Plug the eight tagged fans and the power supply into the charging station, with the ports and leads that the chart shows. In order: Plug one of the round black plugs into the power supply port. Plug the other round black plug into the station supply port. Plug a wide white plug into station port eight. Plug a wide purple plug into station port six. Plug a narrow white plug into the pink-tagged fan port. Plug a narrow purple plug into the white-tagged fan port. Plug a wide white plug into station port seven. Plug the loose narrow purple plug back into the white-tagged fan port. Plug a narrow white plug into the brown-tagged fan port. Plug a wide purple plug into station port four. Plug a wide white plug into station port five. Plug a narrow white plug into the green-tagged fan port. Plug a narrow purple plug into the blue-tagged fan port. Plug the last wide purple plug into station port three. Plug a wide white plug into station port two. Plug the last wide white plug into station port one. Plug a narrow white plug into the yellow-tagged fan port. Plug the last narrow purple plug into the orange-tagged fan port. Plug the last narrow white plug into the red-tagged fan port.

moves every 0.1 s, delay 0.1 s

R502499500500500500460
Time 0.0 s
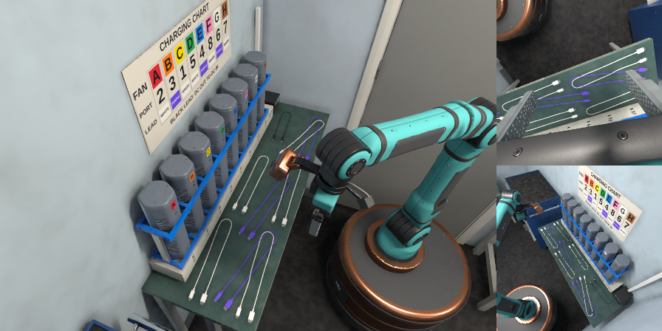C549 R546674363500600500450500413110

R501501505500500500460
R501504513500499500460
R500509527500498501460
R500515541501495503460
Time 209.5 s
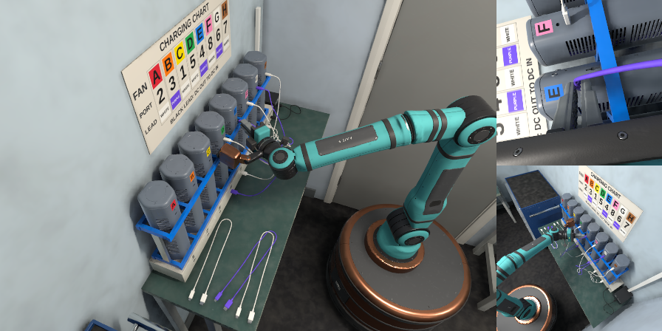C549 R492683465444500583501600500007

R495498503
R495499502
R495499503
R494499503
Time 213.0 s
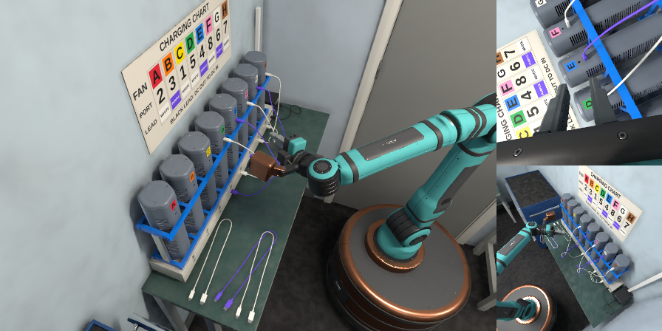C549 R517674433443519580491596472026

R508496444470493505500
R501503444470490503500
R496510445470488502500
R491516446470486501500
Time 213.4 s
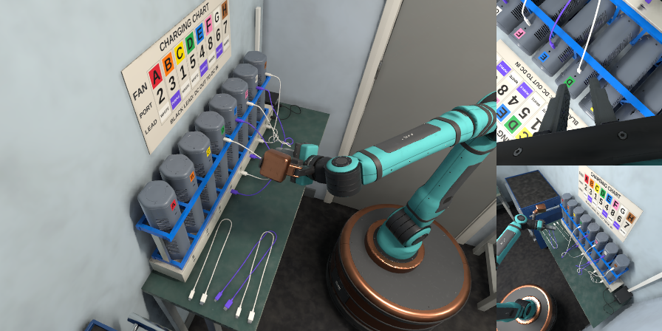C549 R519674410434544561491576436026

R487520447471485499500
R484524448472483498500
R482527448473482497500
R480531448474480496500
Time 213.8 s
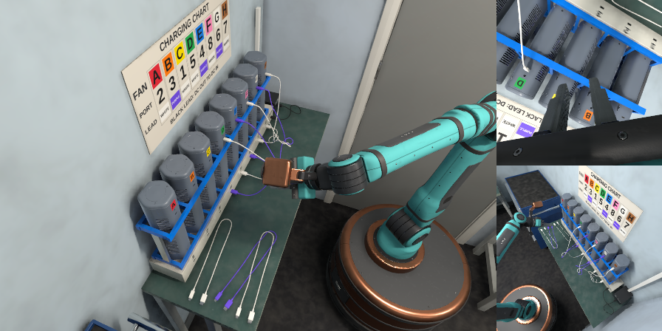C549 R514681394427559534505554416026

R479535447475479495500
R477540447477477495500
R476544447479476495500
R476547451482476496500
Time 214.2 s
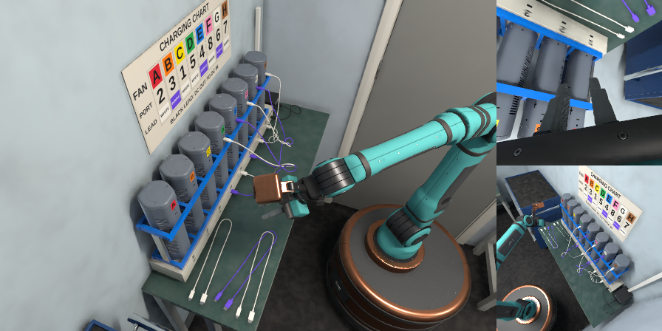C549 R507694375427569496530527408026

R477548455484477498500
R478549459487478499500
R478550461489478500500
R478554462490478500500
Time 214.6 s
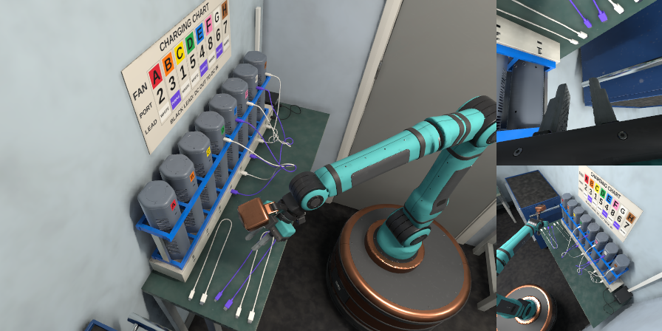C549 R497714357436567462558509419026

R477558463490479500500
R477560465491481500500
R479561468493484501500
R483556474495487501500
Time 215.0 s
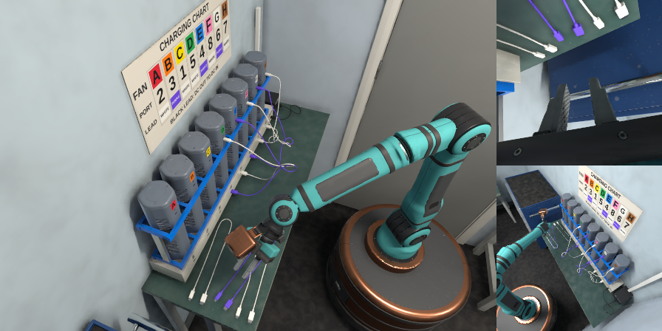C549 R490733346447563443574502433026

R488547481496491501500
R491536488497495501500
R494527492498497501500
R497517495
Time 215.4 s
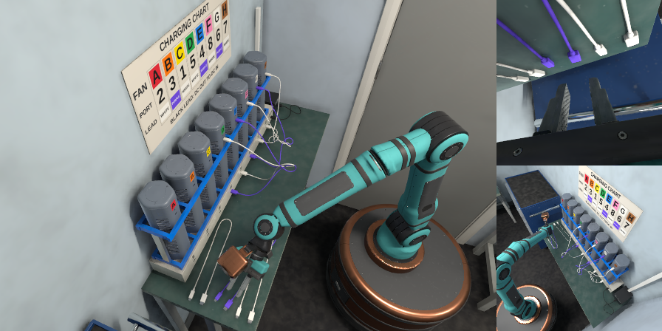C549 R485751339452559435581500441026

R499508497
hold
hold
hold
R499504498
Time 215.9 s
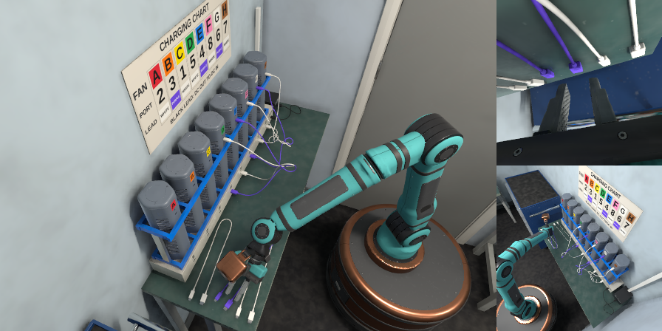C549 R485753338453559435581500441026

R496510495
R494515492
R494514492499500501500
R496510494
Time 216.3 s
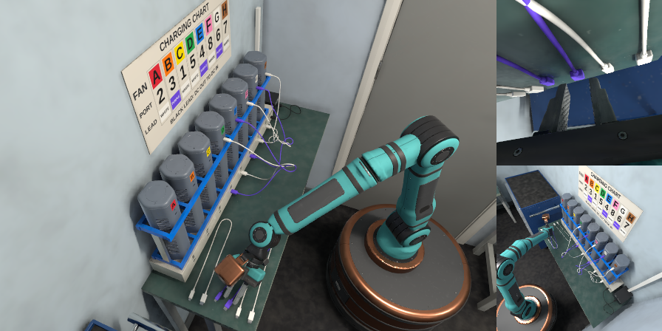C549 R483757336453559435581500441026

R498506496
R500502498500500500500
hold
hold
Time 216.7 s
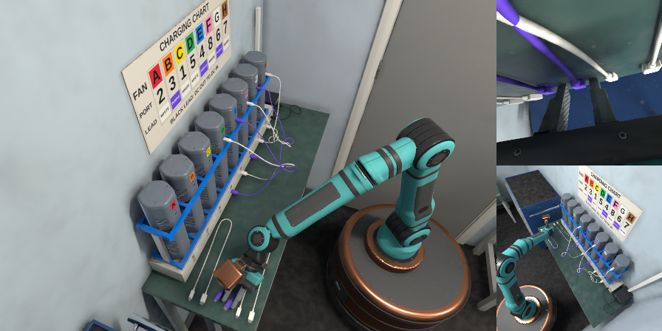C549 R482760334453559434581500441026

R501498500500500500496
hold
R501498500500500500478
hold
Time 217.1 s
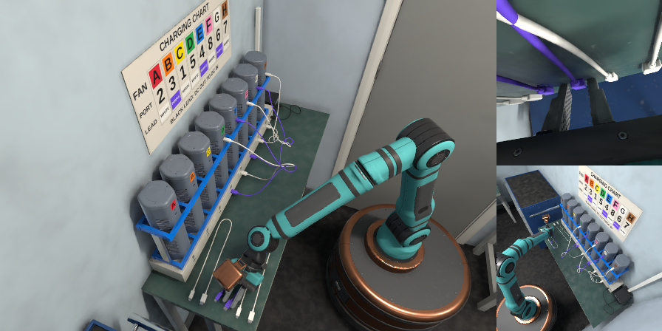C549 R482760334453559434581500441016

hold
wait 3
R501490500
R501479501
R501461503500504501500
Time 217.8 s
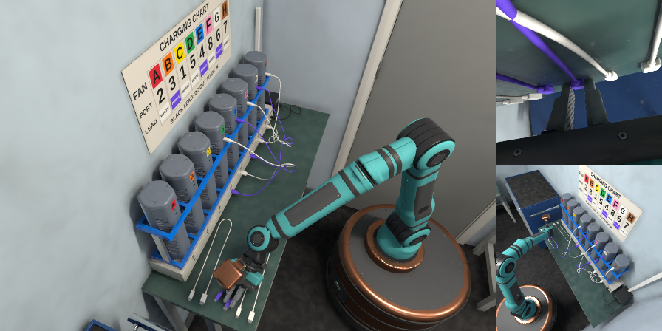C549 R482759334453559434581499441015

R500445508500509501500
R500436516499516502500
R500432525499522502500
R502434536499524502500
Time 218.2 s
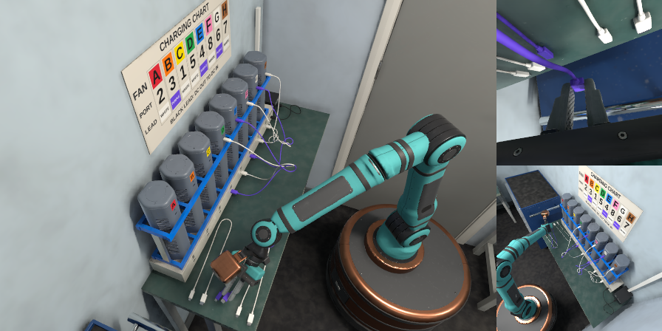C549 R482739338443559443571500429015

R500458541500524501500
R498481545500523501500
R499493548500522500500
R499498549500521500500
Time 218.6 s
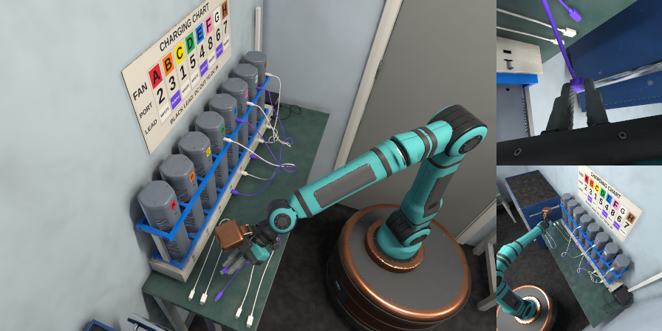C549 R481729351430558458551500414015

R501498549501519500500
R503502547501518500500
R504504544501517500500
R505507543501517500500
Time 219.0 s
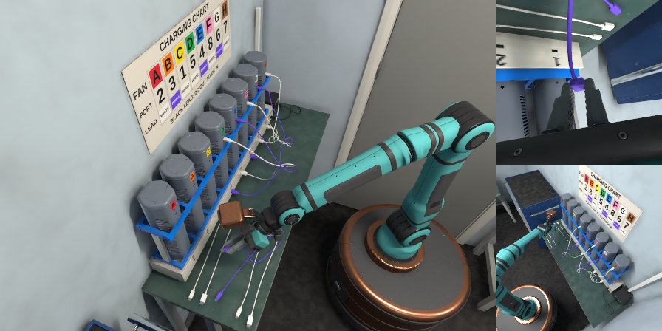C549 R481728368422558475530499405015

R506510543501517500500
R507514544501518500500
R509517546501519500500
R511522549501521500500
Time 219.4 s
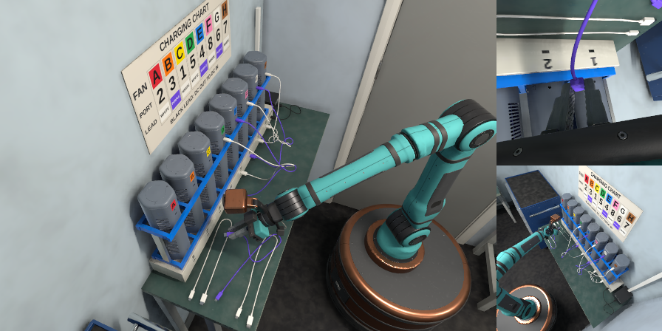C549 R483731382419558492510500401015

R513527551501523500500
R514534553501525500500
R514543553501527500500
R506545548501525500500
